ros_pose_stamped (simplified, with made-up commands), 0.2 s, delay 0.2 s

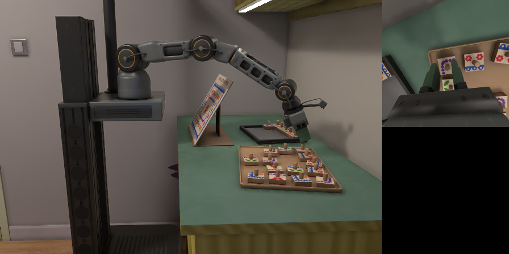R 709 -239 74, 39 -6 -92, -15 -99 0, 27. Base. Camera 247 -1405 406, 4 97 -24, 100 -4 0
pose: {position: {x: 0.7091, y: -0.2387, z: 0.0740}, orientation: {x: 0.976, y: -0.076, z: 0.204, w: 0.016}}
gripper: {position: 0.0270}
base: {forward: 0.0000, left: 0.0000, turn_left: 0.000}

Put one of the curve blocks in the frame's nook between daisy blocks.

pose: {position: {x: 0.7092, y: -0.2415, z: 0.0704}, orientation: {x: 0.976, y: -0.069, z: 0.206, w: 0.016}}
base: {forward: 0.0001, left: 0.0000, turn_left: 0.001}
